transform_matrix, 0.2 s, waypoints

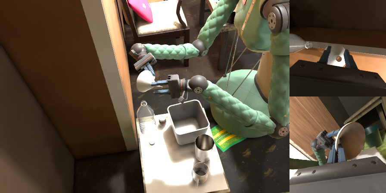R 707 249 821, -23 97 5, 88 23 -42, 5. L 703 345 824, 96 -23 -16, 11 -22 97, 42. Camera 754 1245 1866, 0 -64 -77, -99 12 -10
right matrix: 0.417 0.878 -0.234 0.707 0.058 0.231 0.971 0.249 0.907 -0.419 0.046 0.821; gripper: 0.005
left matrix: 0.256 0.106 0.961 0.703 0.949 -0.217 -0.229 0.345 0.184 0.970 -0.157 0.824; gripper: 0.042

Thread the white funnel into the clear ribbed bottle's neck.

right matrix: 0.417 0.878 -0.234 0.707 0.057 0.232 0.971 0.249 0.907 -0.419 0.046 0.821; gripper: 0.006
left matrix: 0.256 0.108 0.961 0.701 0.949 -0.219 -0.228 0.346 0.186 0.970 -0.159 0.824
